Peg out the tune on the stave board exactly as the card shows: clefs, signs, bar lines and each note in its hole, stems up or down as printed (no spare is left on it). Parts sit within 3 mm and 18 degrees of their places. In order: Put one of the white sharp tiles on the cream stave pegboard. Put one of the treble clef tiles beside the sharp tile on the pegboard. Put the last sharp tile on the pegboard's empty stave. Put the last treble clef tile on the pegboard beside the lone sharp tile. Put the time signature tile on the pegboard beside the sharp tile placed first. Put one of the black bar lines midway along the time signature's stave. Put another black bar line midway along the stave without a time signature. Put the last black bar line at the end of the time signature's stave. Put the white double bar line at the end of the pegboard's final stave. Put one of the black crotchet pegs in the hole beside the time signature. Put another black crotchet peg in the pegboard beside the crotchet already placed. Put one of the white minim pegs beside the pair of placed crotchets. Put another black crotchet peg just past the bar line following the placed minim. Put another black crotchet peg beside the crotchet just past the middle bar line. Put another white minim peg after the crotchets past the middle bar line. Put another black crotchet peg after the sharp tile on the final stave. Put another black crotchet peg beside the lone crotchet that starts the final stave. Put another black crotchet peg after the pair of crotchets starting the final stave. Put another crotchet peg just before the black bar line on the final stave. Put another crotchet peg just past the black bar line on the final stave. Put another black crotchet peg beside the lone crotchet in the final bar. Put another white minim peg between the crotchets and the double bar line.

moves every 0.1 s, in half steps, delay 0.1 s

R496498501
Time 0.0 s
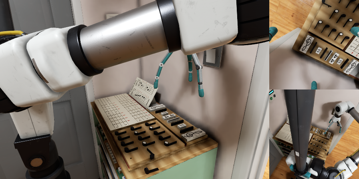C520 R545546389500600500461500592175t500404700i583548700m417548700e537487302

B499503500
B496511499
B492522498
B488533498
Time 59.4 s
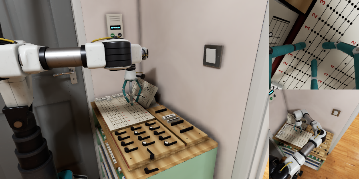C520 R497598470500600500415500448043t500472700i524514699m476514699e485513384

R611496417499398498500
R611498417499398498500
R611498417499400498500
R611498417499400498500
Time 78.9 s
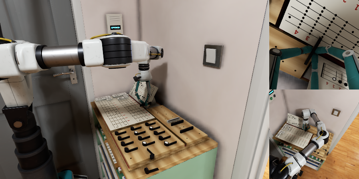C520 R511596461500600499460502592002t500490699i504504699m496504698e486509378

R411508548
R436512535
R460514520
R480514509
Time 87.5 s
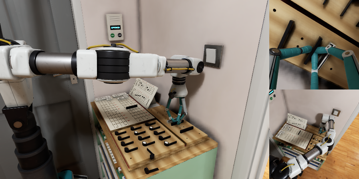C520 R551605421500600499459500591003t500489699i504504699m495504698e485517362

R496488501m518488491
R496478501i482487490m519488491
R496468501
R496462501
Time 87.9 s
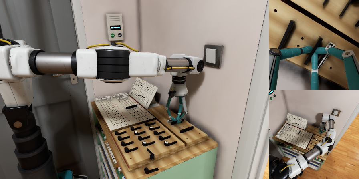C520 R551603421500600499459500591002t500490699i504504699m495504698e485517362

R496462501
R496470501
R496482501
hold
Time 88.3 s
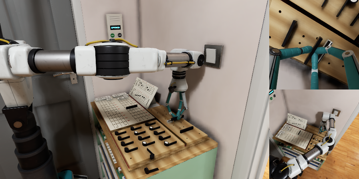C520 R550598421500600500459500591002t500490699i504504699m496504698e485514361

hold
hold
R492496503
R486494507
R467492514e495490485
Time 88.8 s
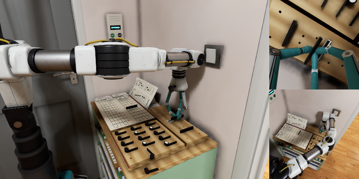C520 R550598422500600499459500591002t500490699i504504699m496504698e485514361

R443490524
R415488536
R393488546
R379490553
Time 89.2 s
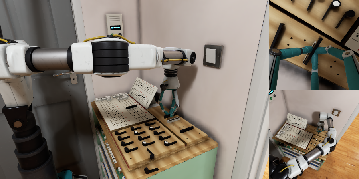C520 R540596426500600499459501591002t500490699i504504699m496504698e484511358

R371492555
R369494556498500501500
R369496556
R369498556
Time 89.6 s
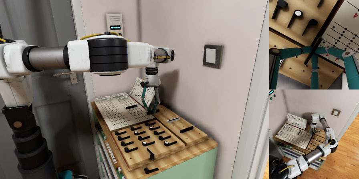C520 R519595435501600499459501591002t500490699i504504699m496504698e484509355

R368498554
R368498554i483486491e505492526
R369498556498500501500
R369498556i481487489
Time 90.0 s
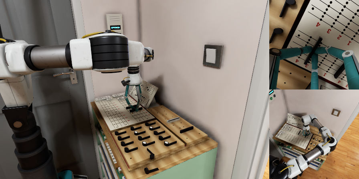C520 R497595444501600499459502591002t500490699i504504699m496504698e484508358

R371498555
R377500553
R385504548
R407508538
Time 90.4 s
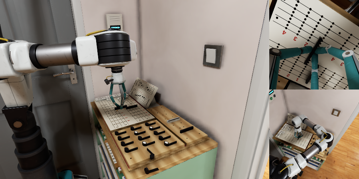C520 R476596453501600498459502591002t500490699i504504699m496504698e485507367

R431512528
R459514516
R480514509
R492512503
